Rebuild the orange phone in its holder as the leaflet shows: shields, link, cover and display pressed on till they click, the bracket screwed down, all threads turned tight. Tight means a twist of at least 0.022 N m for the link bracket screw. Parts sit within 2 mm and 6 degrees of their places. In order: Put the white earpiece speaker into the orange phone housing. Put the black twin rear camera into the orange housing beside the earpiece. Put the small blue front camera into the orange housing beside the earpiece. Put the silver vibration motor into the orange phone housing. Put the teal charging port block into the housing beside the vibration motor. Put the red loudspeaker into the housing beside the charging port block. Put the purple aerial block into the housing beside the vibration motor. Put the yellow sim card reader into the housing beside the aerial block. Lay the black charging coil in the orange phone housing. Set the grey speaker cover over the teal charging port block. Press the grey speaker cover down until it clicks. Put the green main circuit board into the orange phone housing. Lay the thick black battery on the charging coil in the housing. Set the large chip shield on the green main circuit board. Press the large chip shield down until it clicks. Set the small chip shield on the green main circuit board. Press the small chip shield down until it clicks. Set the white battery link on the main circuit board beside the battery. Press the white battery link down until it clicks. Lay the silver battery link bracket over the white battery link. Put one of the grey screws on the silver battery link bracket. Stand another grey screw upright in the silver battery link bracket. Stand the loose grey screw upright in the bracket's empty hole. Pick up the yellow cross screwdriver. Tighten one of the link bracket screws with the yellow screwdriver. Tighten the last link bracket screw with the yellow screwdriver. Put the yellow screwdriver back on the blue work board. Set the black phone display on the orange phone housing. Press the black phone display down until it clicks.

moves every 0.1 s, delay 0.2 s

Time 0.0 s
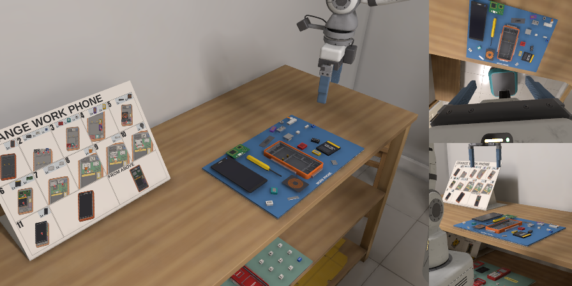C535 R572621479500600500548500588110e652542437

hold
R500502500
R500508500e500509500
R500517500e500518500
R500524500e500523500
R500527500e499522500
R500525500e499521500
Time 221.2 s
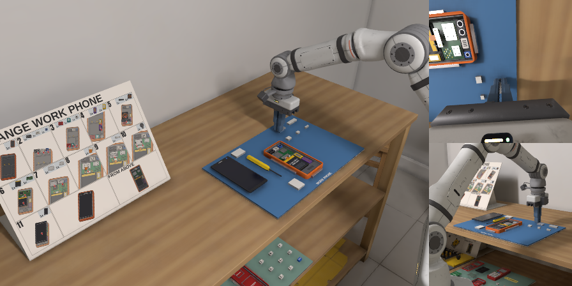C535 R554688537500600499430501572005e616592479

R501501501
R501500501
hold
R501499500
R501499500
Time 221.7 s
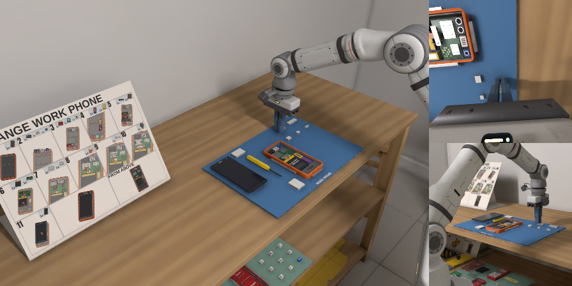C535 R554689538500600499430501572005e616593479

R501499501
hold
R502499501
hold
R502500501
R501500501
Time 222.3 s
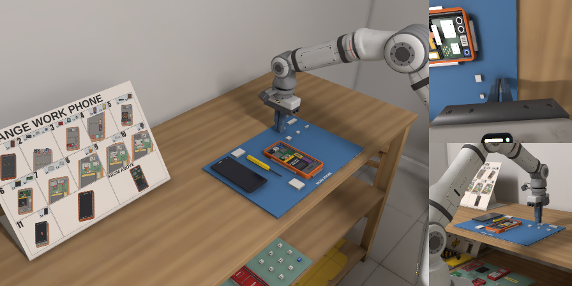C535 R555688538500600499430501572005e616592479

R501500501
hold
hold
hold
hold
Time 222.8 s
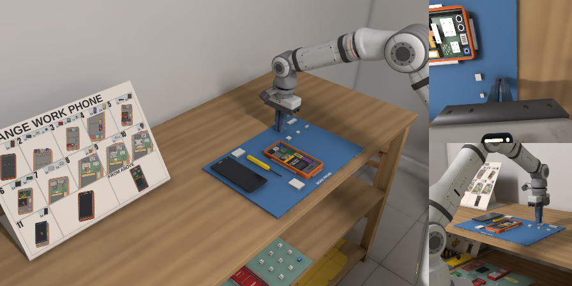C535 R555688538500600499430501572005e616592479

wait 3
R500499500500500500505
R499498500
R499496500
R500494499
R500492499
R502490499
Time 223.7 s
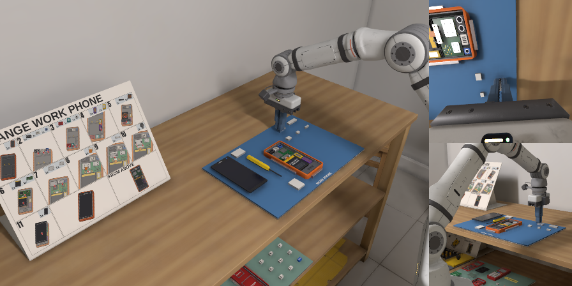C535 R555687538500600499430501572005e616592479

R507492495
R514495489
R519498485
R521499484
R516499487
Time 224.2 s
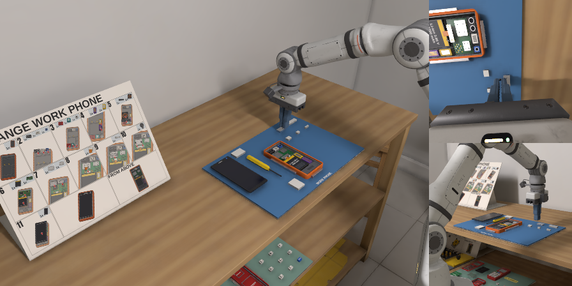C535 R559684535500600499430501572005e619589476

R509499492
R503500497
R501500499
hold
hold
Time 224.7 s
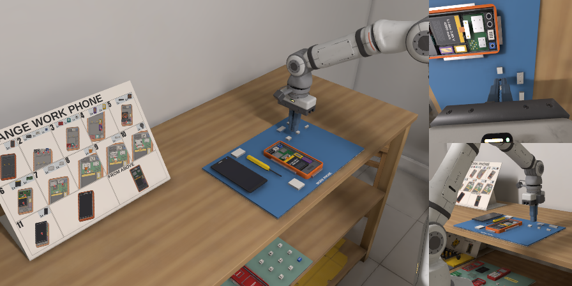C535 R565683530500600499430501572005e624583472

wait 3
R500498500
R500496500
R501493500
R501493499
R504495495
R507497490
R510498486
